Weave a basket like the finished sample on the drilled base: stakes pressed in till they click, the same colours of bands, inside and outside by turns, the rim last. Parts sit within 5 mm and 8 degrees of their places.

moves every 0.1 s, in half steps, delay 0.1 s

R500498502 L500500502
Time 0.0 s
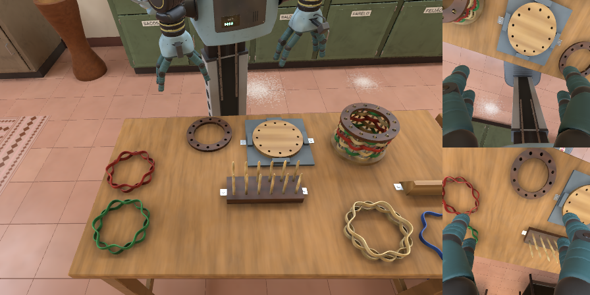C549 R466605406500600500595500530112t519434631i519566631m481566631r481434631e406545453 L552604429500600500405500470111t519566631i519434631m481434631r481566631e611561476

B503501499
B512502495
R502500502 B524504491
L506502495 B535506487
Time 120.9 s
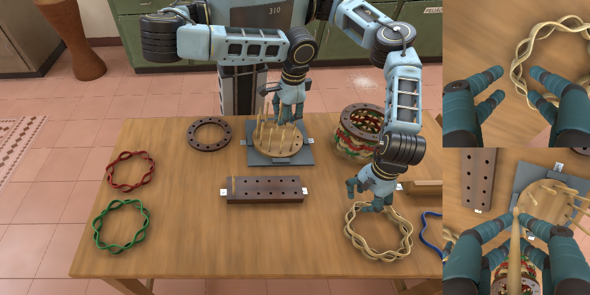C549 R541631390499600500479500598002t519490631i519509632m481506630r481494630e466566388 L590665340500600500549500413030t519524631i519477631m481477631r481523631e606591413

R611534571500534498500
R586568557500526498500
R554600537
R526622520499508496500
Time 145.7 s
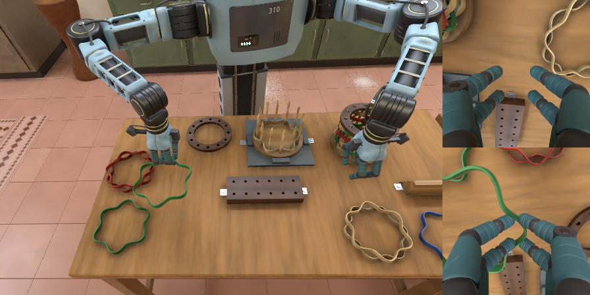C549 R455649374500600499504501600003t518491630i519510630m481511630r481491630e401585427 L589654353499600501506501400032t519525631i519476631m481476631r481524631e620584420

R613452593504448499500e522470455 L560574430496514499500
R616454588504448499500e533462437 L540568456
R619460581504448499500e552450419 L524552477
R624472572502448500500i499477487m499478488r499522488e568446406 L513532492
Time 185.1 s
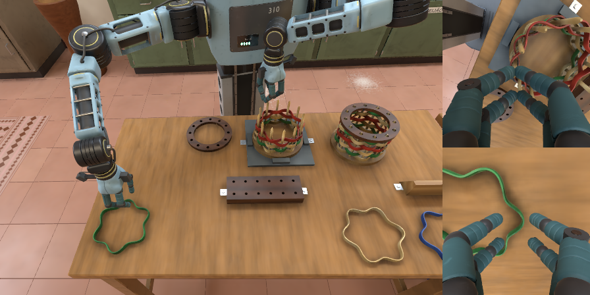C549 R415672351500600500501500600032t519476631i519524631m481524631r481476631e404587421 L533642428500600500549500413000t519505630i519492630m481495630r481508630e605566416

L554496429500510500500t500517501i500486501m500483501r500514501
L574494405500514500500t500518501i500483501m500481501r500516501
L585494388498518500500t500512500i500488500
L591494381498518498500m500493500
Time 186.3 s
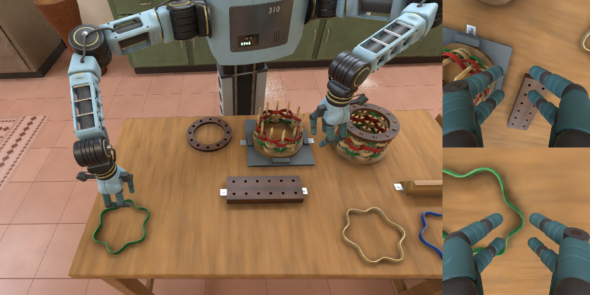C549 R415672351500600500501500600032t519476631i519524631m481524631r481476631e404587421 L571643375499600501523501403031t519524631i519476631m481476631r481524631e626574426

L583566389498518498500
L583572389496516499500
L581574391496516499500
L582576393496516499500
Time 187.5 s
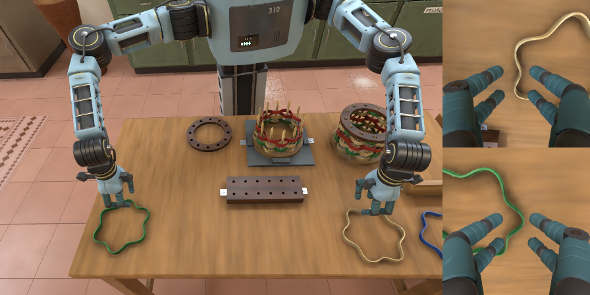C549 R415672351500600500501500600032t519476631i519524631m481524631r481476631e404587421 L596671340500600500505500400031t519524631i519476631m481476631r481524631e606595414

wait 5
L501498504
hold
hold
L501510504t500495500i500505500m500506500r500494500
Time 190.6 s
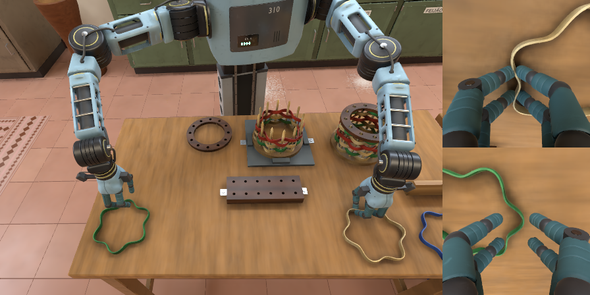C549 R415672351500600500501500600032t519476631i519524631m481524631r481476631e404587421 L595680340500600500505500400000t519506630i519492630m481493631r481507631e602601413

L493418516
L484400532500496500500
L462402560500492500500e574424527
L443414586500488500500
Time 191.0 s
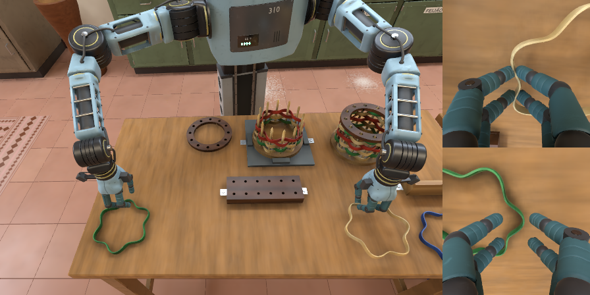C549 R415672351500600500501500600032t519476631i519524631m481524631r481476631e404587421 L594670341500600499506499400000t519506630i519492630m481493631r481507631e609594415

L431426607502486502500
L422432616502484502500
L421434619502482502500
L421436621502482502500
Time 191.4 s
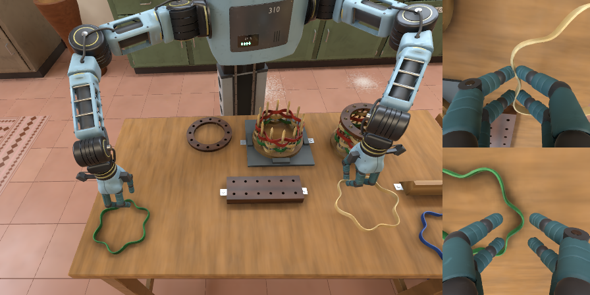C549 R415672351500600500501500600032t519476631i519524631m481524631r481476631e404587421 L583657357501600498514498401000t519506630i519492630m481493631r481507631e623581423

L421436619504482501500
L419436619504484501500
L419436619504484501500e507458515
L419442621502482502500e500458510
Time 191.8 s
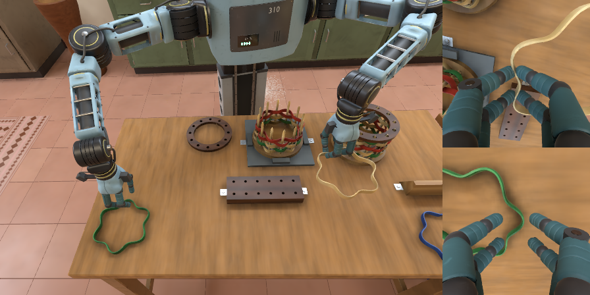C549 R415672351500600500501500600032t519476631i519524631m481524631r481476631e404587421 L570647375501600499523499403000t519506630i519492630m481493631r481507631e626575427

L417454623502482502500e490462502
L416470626502482502500
L414482628502482502500
L414492628502480502500
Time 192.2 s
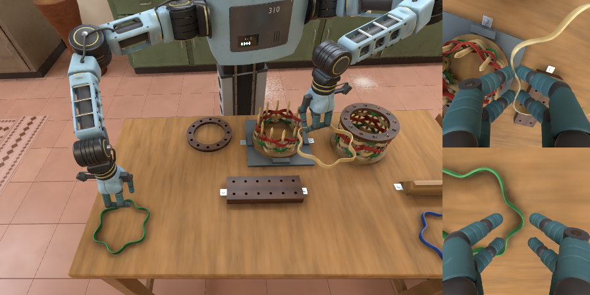C549 R415672351500600500501500600032t519476631i519524631m481524631r481476631e404587421 L559640392500600498531498405000t519506630i519492630m481493631r481507631e625570427

L413496630504480501500
L412500629504480501500
L416500626502482502500e423476460
L420502617502484502500
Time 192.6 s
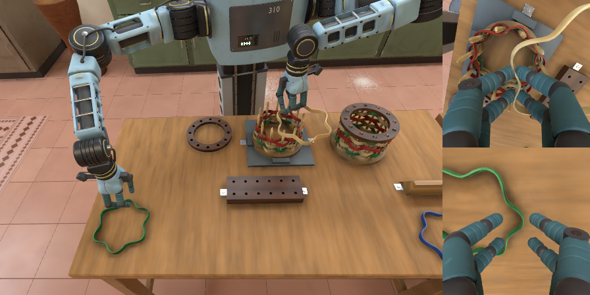C549 R415672351500600500501500600032t519476631i519524631m481524631r481476631e404587421 L545639411501600499541499409000t519506630i519492630m481493631r481507631e618567423

L440512593502488502500
L459520565502492502500
L478520537
hold
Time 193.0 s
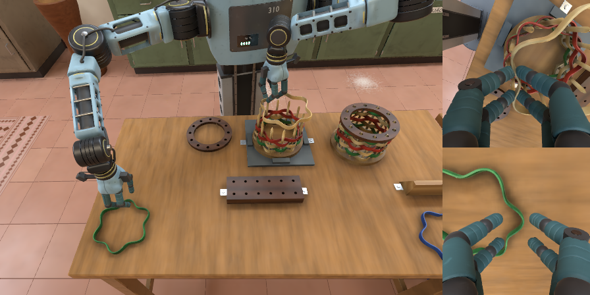C549 R415672351500600500501500600032t519476631i519524631m481524631r481476631e404586421 L534640426501600499548499412000t519506630i519492630m481493631r481507631e607564417

hold
hold
L501500504
hold
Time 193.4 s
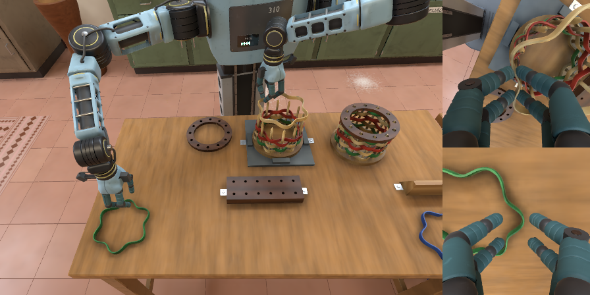C549 R415672351500600500501500600032t519476631i519524631m481524631r481476631e404586421 L533642428500600500549500413000t519506630i519492630m481493631r481507631e605564416

hold
L502510502
L504520499500504502500
L504530499
L504536499
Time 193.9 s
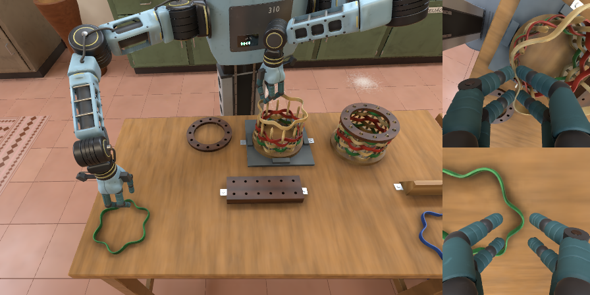C549 R415672351500600500501500600032t519476631i519524631m481524631r481476631e404586421 L533645428500600500547500412000t519506630i519492630m481493631r481507631e605566416

L502546502
L502554502
L501552504
L501544504
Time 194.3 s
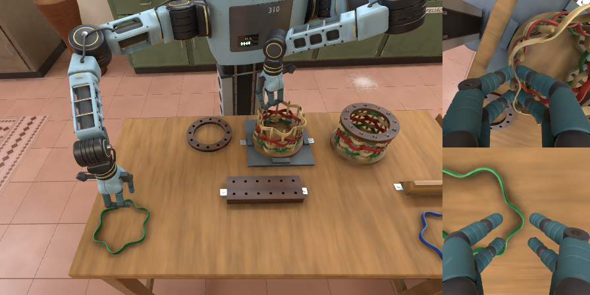C549 R415672351500600500501500600032t519476631i519524631m481524631r481476631e404586421 L533651428500600500547501412000t519506630i519492630m481493631r481507631e604569414

L503528504t499486493m501526485r501475485
L503516504
hold
hold
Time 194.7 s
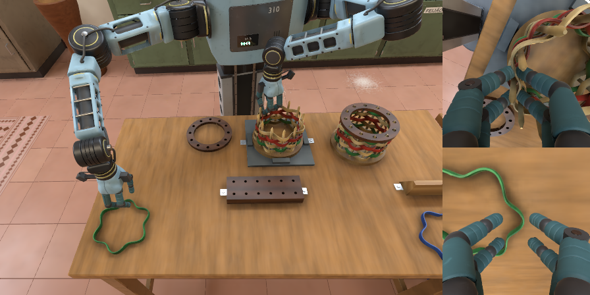C549 R415672351500600500501500600032t519476631i519524631m481524631r481476631e404586421 L533656428499600500547501412000t519506630i519492630m481493631r481507631e602571413

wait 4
L502500502
L502500500
hold
hold
hold
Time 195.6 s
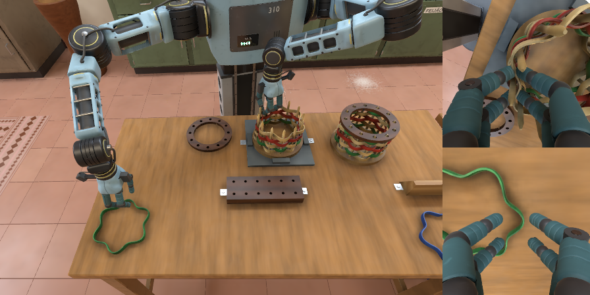C549 R415672351500600500501500600032t519476631i519524631m481524631r481476631e404586421 L533656428499600500547500412000t519506630i519492630m481493631r481507631e602572413

R503510504t500504500i500495500m500495500r500505500 L500498502t499490495i501518490m501520489r501480489
R503522504500502500500 Lt500496498i500506497m500507497r500493497
R503534504t500504500i500495500r500505500 L501496504t500501500i500499500m500499500r500501500
R502538502t500504500i500495500m500495500r500505500 Lt500503500i500497500m500497500r500503500
R500534502t500504500i500495500m500495500r500505500 L502492502t500505500i500495500m500495500r500505500
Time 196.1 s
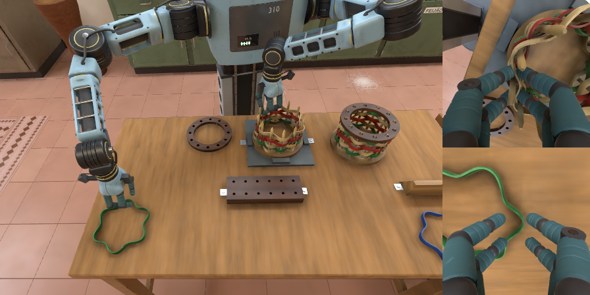C549 R415675351500600500501500600024t519480631i519520631m481520631r481480631e405587420 L533656428500600500547500412001t519508630i519491631m481492631r481508631e602572413

R500526502t500504500i500495500r500505500 L502484502t500517500i500484500m500483499r500517499
R501516504t500504500i500495500m500495500r500505500 L502466502t500515500i500486500m500485499r500515499
Rt500504500i500495500m500495500r500505500 L501450504500500498500t500510500i500490500m500490499r500511499
Rt500504500i500495500m500495500r500505500 L503436504i500497500m500496500r500504500
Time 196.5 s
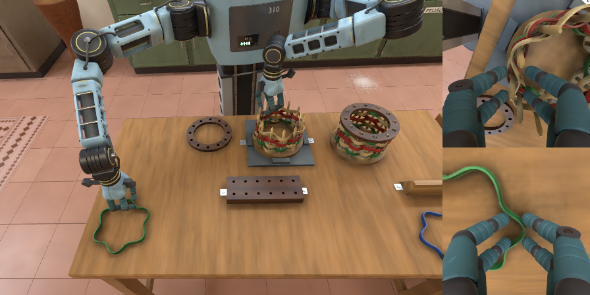C549 R415680351500600500502500600014t519484631i519514631m481515631r481485631e406588418 L533654428499600500547500412025t519521631i519479631m481479631r481520631e603570414

Rt500499500i500497500m500500501r500501500 L506428501500502498500m500499500
Rt500505498i500491496m500491496r500510496 L520424498500508500500
Rt500511495i500482491m500482491r500519491 L535428493500516500500
Rt500516492i500476486m500475486r500526486 L551442488500530500500
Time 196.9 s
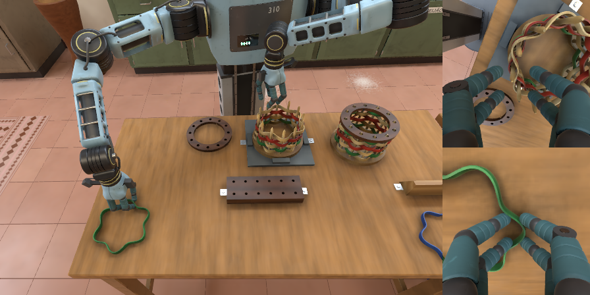C549 R415680351500600500502500600009t519486631i519511631m481512631r481487631e406588418 L534643428500600500546500411031t519524631i519476631m481476631r481524631e606566416

Rt500515493m500477487r500523487 L562460484500540500500
Ri500478488 L571476478500548500500
Rm500478488 L578486473500550498500
L582492468500552498500
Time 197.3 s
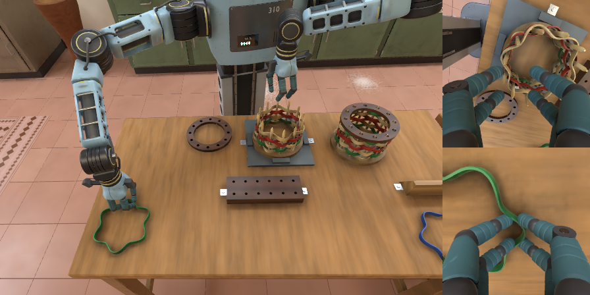C549 R415680351500600500502500600004t518488629i519509630m481510630r481490630e406588418 L542636425499600500529500404031t519524631i519476631m481476631r481524631e618564423

R500494502 L587494465500552498500e575518565
R500476502 L591496466500552498500
R503452504 L596496470498552498500
R512424508500496500500 L599494475498554498500
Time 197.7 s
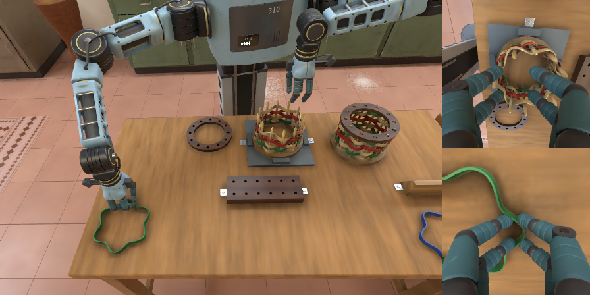C549 R415679351500600500502500600004t518488629i519509630m481510630r481490630e406588418 L555634419499600500501500400031t519524631i519476631m481476631r481524631e630568433

R524406518500490500500 L602494481498554498500
R552408537500478500500 L603494487500554498500
R579420554500464500500 L606496492500552498500
R600432569500456500500 L606496498500552498500
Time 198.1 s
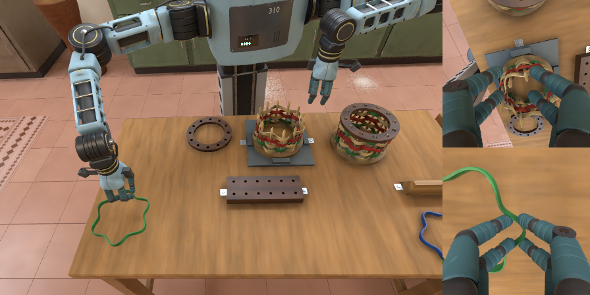C549 R418667353500600500497500600004t518488629i519509630m481510630r481490630e403587424 L571633416499600500472500404031t519524631i519476631m481476631r481524631e641572447

R612438575500450500500 L604496503500552498500
R617442580502448500500 L601494509500552498500
R617442580502448500500 L598494512500552498500
R617444580502448500500 L594494515500554498500
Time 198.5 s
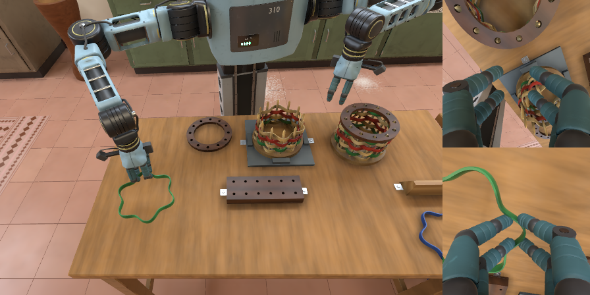C549 R434657363500600499473501596004t518488629i519509630m481510630r481490630e400587431 L587633415499600500447499415031t519524631i519476631m481476631r481524631e647578463

R617444580502448500500 L592494513500554498500
R617444580502448500500 L589496510500552498500
R617444582502448500500 L587496506500550498500
R617448580502448500500 L576496502500544498500
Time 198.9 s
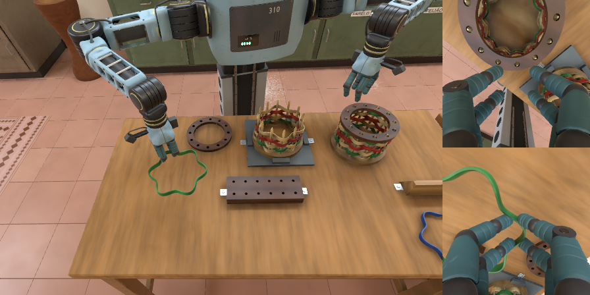C549 R455647377500600499444501583004t518488629i519509630m481510630r481490630e400586430 L603632417499600500423499437031t519524631i519476631m481476631r481524631e649584479

R618452575502448500500 L561496499500536498500
R623464568504448497500e542462421 L538496499
R626478564504448497500i499479489m499477488r499522488 L520498500500512498500
R630490561502448498500
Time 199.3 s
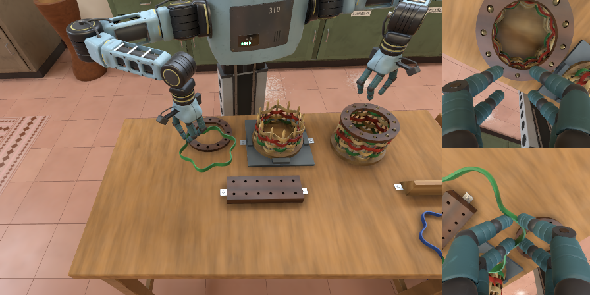C549 R471640387499600499426500567004t518488629i519509630m481510630r481490630e403583422 L611631417499600500413499451031t519524631i519476631m481476631r481524631e649585483

R632496563502448500500
R633498567502448500500
R632500573502448498500e621460400
R630500575502448498500i499479489m499477488r499522488e631468408
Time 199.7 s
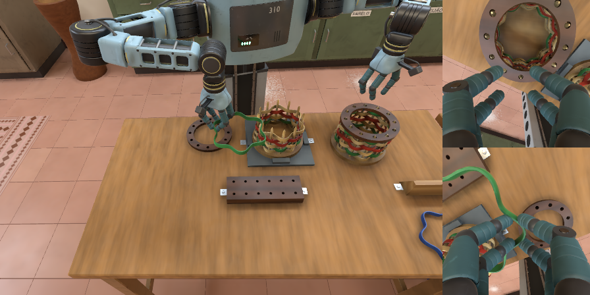C549 R491639395499600499410499544004t518488629i519509630m481510630r481490630e417576405 L612631417500600500412500453031t519524631i519476631m481476631r481524631e649585484

R629500577502448498500i499479489m499477488r499522488e644472420
R624500572502450498500i499479489m499477488r499522488e646480434
R616502566504454497500i499479489m499477488r499522488
R589512548504466497500i499479489m499477488r499522488
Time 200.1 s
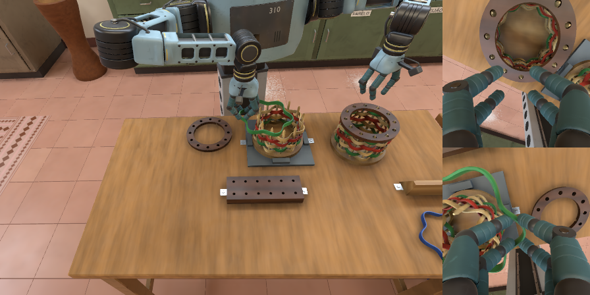C549 R511639406499600499402499518004t518488629i519509630m481510630r481490630e438571392 L612631417500600500412500453031t519524631i519476631m481476631r481524631e649585484

R559522534501478496500t501513495i499479489m499477487r499522488
R530520519501488496500i499479489m499477487r499522488
R512514512i499479489m499477487r499522487
Rt501513494i499479489m499477487r499522488
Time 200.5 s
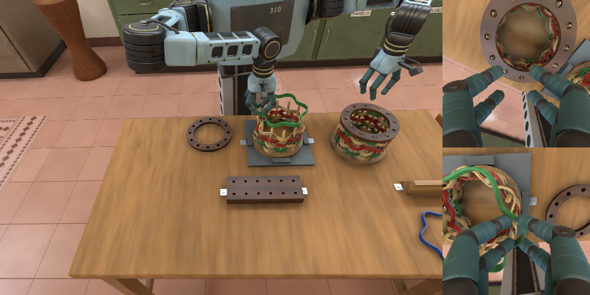C549 R523642412499600500400499502004t518488630i519509630m481510630r481490630e453571387 L613631417500600500412500453031t519524631i519476631m481476631r481524631e649585484

Ri499479489m499477487r499522488
R500500502i498479489m499477487r499522488
Ri498479489m498477487r498522488
Ri498479489m498477487r498522488
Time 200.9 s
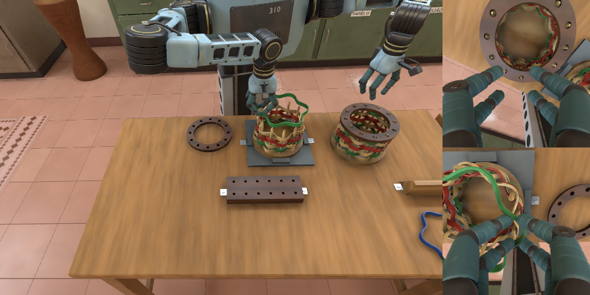C549 R524642413500600500400500501004t518489630i519509630m481510630r481490630e454572387 L612631417500600500412500453031t519524631i519476631m481476631r481524631e649585484

Ri498479489m498477487r498522488
R496500501i498479489m498477487r498522488 L496498501
R494500499i498479489m498477487r498522488 L494498501
Ri498479489m498477487r498522488 L494498501
R494500501i498479489m498477487r498522488
Ri498479489m498477487r498522488
